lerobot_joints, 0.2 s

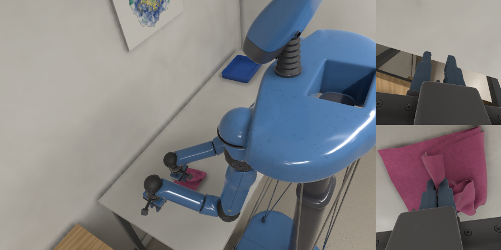R joints -40 36 47 -11 -92 38, 504 89 837, 1 -24 -97, 4 -97 24, 6. L joints 19 5 112 5 -104 -108, 480 335 936, 23 0 -97, -97 0 -23, 23. Torso joints 738. Base. Camera -194 735 2086, 50 -54 -68, -82 -55 -16
{"right_j1.pos": -40.4, "right_j2.pos": 35.7, "right_j3.pos": 47.4, "right_j4.pos": -10.9, "right_j5.pos": -91.6, "right_j6.pos": 38.3, "right_grip.pos": 7, "left_j1.pos": 18.9, "left_j2.pos": 4.8, "left_j3.pos": 111.9, "left_j4.pos": 4.5, "left_j5.pos": -103.8, "left_j6.pos": -107.5, "left_grip.pos": 24, "t1.pos": 737.9, "forward.pos": 0.0, "left.pos": 0.0, "turn_left.pos": 0.0}

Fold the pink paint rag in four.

{"right_j1.pos": -38.9, "right_j2.pos": 33.5, "right_j3.pos": 50.0, "right_j4.pos": -6.8, "right_j5.pos": -88.5, "right_j6.pos": 36.7, "right_grip.pos": 6, "left_j1.pos": 18.9, "left_j2.pos": 4.8, "left_j3.pos": 111.9, "left_j4.pos": 4.5, "left_j5.pos": -103.8, "left_j6.pos": -107.5, "left_grip.pos": 24, "t1.pos": 737.9, "forward.pos": 0.0, "left.pos": 0.1, "turn_left.pos": 0.0}
